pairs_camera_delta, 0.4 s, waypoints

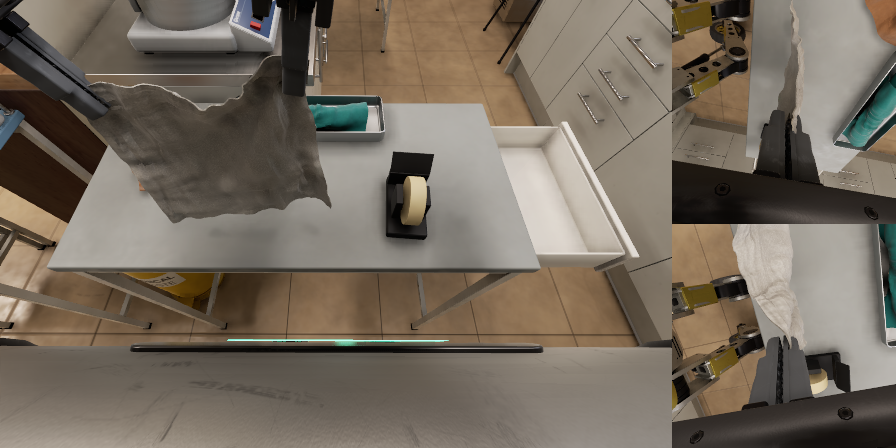R -38 -135 258, -17 47 87, 1 -88 48, 2. L -244 -122 279, 37 46 81, 3 -88 48, 2. Base. Head 0 62. Camera 1252, 0 -47 -88

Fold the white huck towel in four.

R: position x=-8 y=+8 z=+7 rotation rx=+0.5 ry=-2.2 rz=+0.6 grip=+3 | L: position x=-7 y=-4 z=-11 rotation rx=+1.0 ry=-6.9 rz=+2.1 grip=-2 | head pan=+0.1 tilt=-0.1
